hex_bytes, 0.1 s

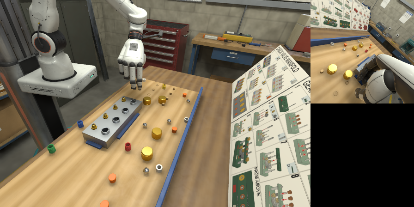R -62 362 667, 0 100 -2, -6 -2 -100, 24, tips 22 44 177, 34 89 179, 9 89 178, -14 58 91, -31 56 81. Base. Camera 454, 3 58 82, 100 -6 0

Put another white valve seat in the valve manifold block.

80C6EB7FF7F5801812D3B80080080080080080080080080080080080080580180E800800800
